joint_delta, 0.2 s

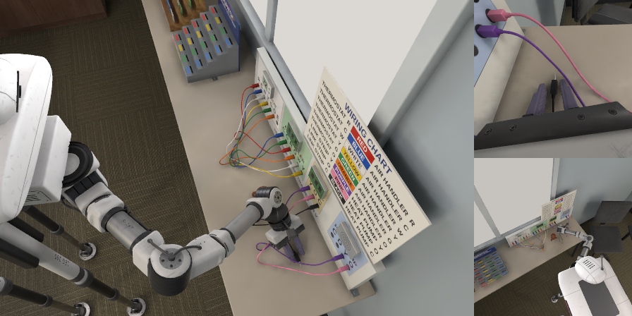R joints 53 97 -110 98 -129 84 113, 832 -199 798, 36 -61 -71, -86 -51 0, 28. Torso joints 570. Base. Camera 609 -462 1850, 6 52 -85, 99 -12 0

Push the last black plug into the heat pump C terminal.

R501499499500499499500472 B500500500
